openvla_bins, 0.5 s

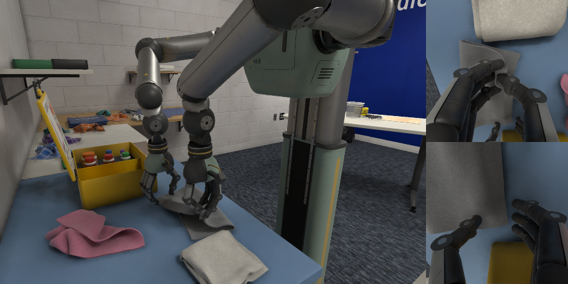R -165 168 782, 2 96 29, -80 19 -57, 46, tips 0 -33 145, 23 31 147, 0 31 147, -23 31 147. L -26 173 631, 3 96 28, -87 16 -47, 1, tips 0 10 145, 23 1 144, 0 -9 148, -23 2 145. Base. Camera 412, 1 -96 -28

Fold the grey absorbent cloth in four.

128 136 130 128 128 128 94 128 128 128 128 128 128 128 128 128 128 128 128 128 128 128 128 128 128 0 128 128 128 128 128 128 128 128 128 128 128 128 128 128 128
